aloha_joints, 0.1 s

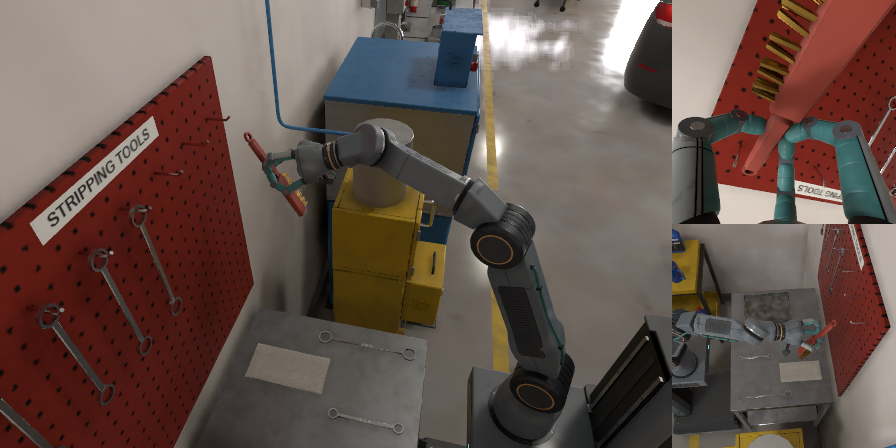R joints 20 21 57 27 47 -140, 742 -142 659, 94 9 -34, -8 100 6, 13, tips 0 -28 132, 9 5 130, -2 5 131. Torso joints 590. Camera 395 628 1233, 17 -73 -66, -97 -23 0
[0.355, 0.373, 0.992, 0.469, 0.827, -2.437, 0.09, 0.000, -0.028, 0.132, 0.009, 0.005, 0.130, -0.002, 0.005, 0.131, 0.590]

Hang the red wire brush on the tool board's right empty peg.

[0.341, 0.460, 0.797, 0.422, 0.848, -2.342, 0.08, 0.000, -0.014, 0.125, -0.008, -0.004, 0.114, 0.015, -0.008, 0.111, 0.590]
